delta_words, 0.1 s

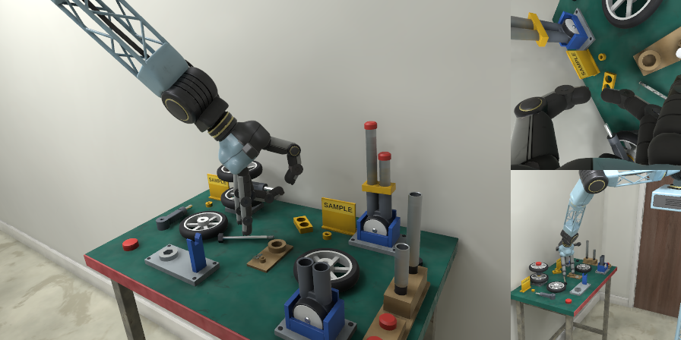R 36 299 717, 62 78 5, -76 62 -19, 14, tips 0 -20 158, 30 122 159, 0 18 160, -30 125 157. Camera 420, -4 33 94, 99 11 0

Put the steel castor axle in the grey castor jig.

R left 18 down 8 near 1 tipnear 2 ccw 13 tipleft 8 open 1t500500501i500504496m500501500r500500500
